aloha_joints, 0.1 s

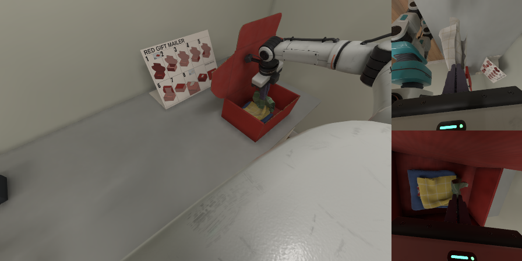R joints 85 77 -101 74 71 -73 0, 434 -667 111, 2 -36 -93, 6 -93 36, 3. L joints 39 90 -18 101 137 -94 -66, 359 330 369, 4 -71 -70, 100 6 0, 2. Torso joints 397. Base. Head -36 50. Camera 132 -45 581, 52 -38 -77, -59 -81 0
[0.673, 1.571, -0.319, 1.766, 2.399, -1.635, -1.145, 0.02, 1.483, 1.338, -1.756, 1.289, 1.246, -1.281, -0.008, 0.02, 0.397, 0.000, 0.000, 0.000, -0.629, 0.872]

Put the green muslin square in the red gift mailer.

[0.673, 1.571, -0.319, 1.766, 2.399, -1.635, -1.145, 0.00, 1.458, 1.334, -1.762, 1.318, 1.237, -1.263, 0.037, 0.00, 0.397, 0.000, 0.000, 0.000, -0.629, 0.872]
